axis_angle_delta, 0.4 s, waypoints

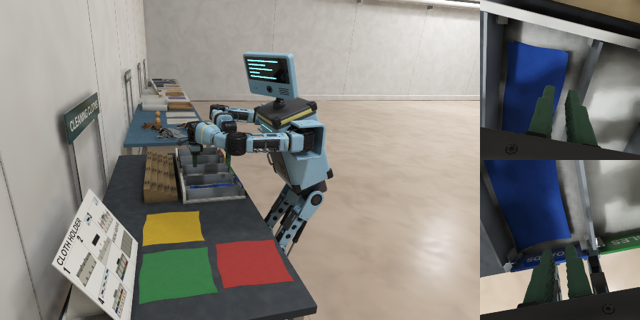R 364 -21 149, 0 2 -100, 0 -100 -2, 14. L 554 -22 150, 0 2 -100, 0 -100 -2, 14. Base. Camera 718 1519 743, -25 -91 -34, -97 25 4

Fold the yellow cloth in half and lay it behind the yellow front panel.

right position: 0.0 0.2 1.0; rotation: -0.97 0.23 0.00 1.2
left position: 0.0 0.3 1.0; rotation: -0.97 0.24 -0.02 1.2
base: 0.0 0.0 0.0
